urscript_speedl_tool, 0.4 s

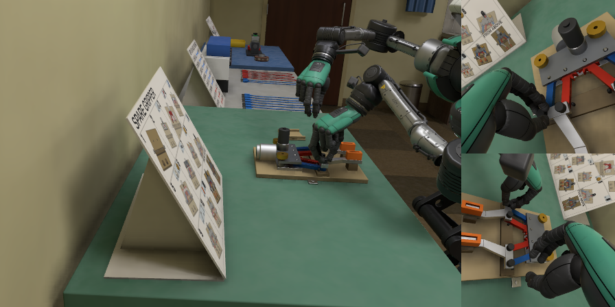R 251 318 1240, 0 100 1, -50 1 -87, 20, tips 16 30 124, 24 64 125, 6 65 125, -10 40 66, -22 39 60. L 256 390 1071, 1 100 1, 99 -1 17, 5, tips 15 -35 124, 23 -53 125, 6 -57 125, -10 -43 56, -22 -42 51. Base. Camera 446, 2 35 94, 100 -5 0

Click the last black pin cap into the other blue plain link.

speedl(in_tool([0.000, 0.000, 0.000, 0.00, 0.00, 0.00]), a=5) # right
rq_move(202) # right
set_thumb([0.000, 0.000, 0.000]) # right
set_index([0.000, 0.000, 0.000]) # right
set_middle([0.000, 0.000, 0.000]) # right
set_ring([0.000, 0.000, 0.000]) # right
set_little([0.000, 0.000, 0.000]) # right
speedl(in_tool([-0.001, 0.000, 0.010, 0.00, 0.00, 0.00]), a=5) # left
rq_move(255) # left
set_thumb([0.000, 0.000, 0.000]) # left
set_index([0.000, 0.000, 0.000]) # left
set_middle([0.000, 0.000, 0.000]) # left
set_ring([0.000, 0.000, 0.000]) # left
set_little([0.000, 0.000, 0.000]) # left
set_base([0.000, 0.000, 0.000])
